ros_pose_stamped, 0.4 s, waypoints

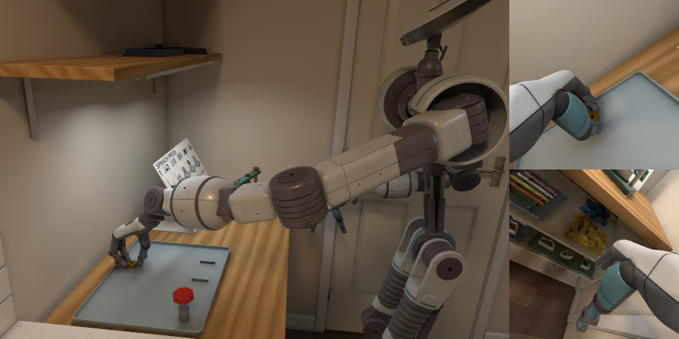R 232 -385 752, -9 -6 -99, 99 -14 -9, 119, tips 21 -14 152, 30 130 154, 6 130 155. L 911 194 885, 1 0 -100, -100 5 -1, 22, tips 21 -35 153, 30 -78 154, 6 -78 155. Base. Camera 454 1233 1555, 7 -95 -31, -100 -8 3
right_pose: {position: {x: 0.2317, y: -0.3853, z: 0.7521}, orientation: {x: -0.754, y: -0.654, z: 0.056, w: 0.008}}
right_gripper: {position: 0.1190}
right_thumb: {thumb_x: 0.0214, thumb_y: -0.0136, thumb_z: 0.1519}
right_index: {index_x: 0.0299, index_y: 0.1296, index_z: 0.1536}
right_middle: {middle_x: 0.0058, middle_y: 0.1303, middle_z: 0.1545}
left_pose: {position: {x: 0.9106, y: 0.1944, z: 0.8849}, orientation: {x: -0.689, y: 0.725, z: -0.003, w: 0.003}}
left_gripper: {position: 0.0219}
left_thumb: {thumb_x: 0.0214, thumb_y: -0.0355, thumb_z: 0.1528}
left_index: {index_x: 0.0302, index_y: -0.0776, index_z: 0.1545}
left_middle: {middle_x: 0.0060, middle_y: -0.0780, middle_z: 0.1548}
base: {forward: 0.0000, left: 0.0000, turn_left: 0.000}

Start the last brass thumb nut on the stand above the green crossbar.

right_pose: {position: {x: 0.2319, y: -0.3851, z: 0.7521}, orientation: {x: -0.754, y: -0.654, z: 0.056, w: 0.007}}
right_thumb: {thumb_x: 0.0212, thumb_y: -0.0135, thumb_z: 0.1519}
right_index: {index_x: 0.0300, index_y: 0.1295, index_z: 0.1536}
right_middle: {middle_x: 0.0057, middle_y: 0.1302, middle_z: 0.1545}
left_pose: {position: {x: 0.9106, y: 0.1945, z: 0.8929}, orientation: {x: -0.689, y: 0.725, z: -0.003, w: 0.003}}
left_gripper: {position: 0.0000}
left_thumb: {thumb_x: 0.0235, thumb_y: -0.0634, thumb_z: 0.1441}
left_index: {index_x: 0.0297, index_y: -0.0610, index_z: 0.1484}
left_middle: {middle_x: 0.0060, middle_y: -0.0670, middle_z: 0.1498}
base: {forward: 0.0002, left: -0.0005, turn_left: 0.000}
